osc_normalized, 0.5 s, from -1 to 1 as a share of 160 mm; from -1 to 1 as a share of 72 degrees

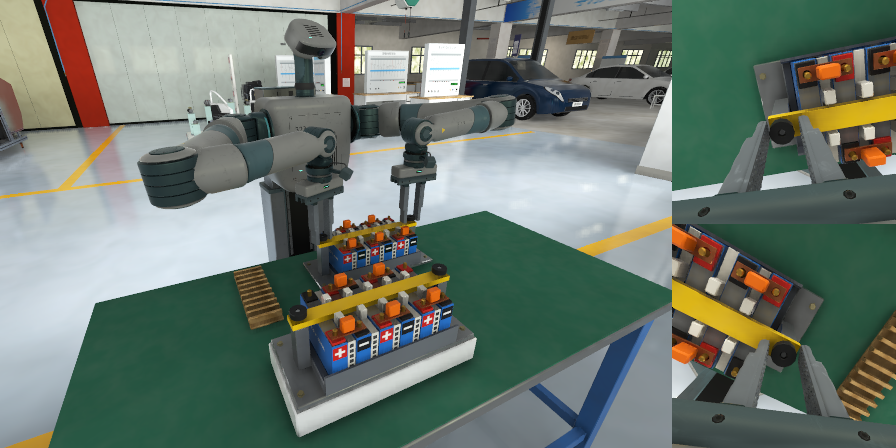R 378 -123 127, 0 0 -100, 25 -97 0, 37. L 407 170 128, 0 0 -100, -14 -99 0, 37. Base. Camera 1095 -490 538, -79 45 -42, 50 86 -2

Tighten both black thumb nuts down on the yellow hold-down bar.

[0.003, 0.000, -0.003, 0.004, -0.001, 0.641, 0.43, 0.004, -0.002, 0.004, 0.004, -0.002, 0.644, 0.42, 0.000, 0.000, 0.000]
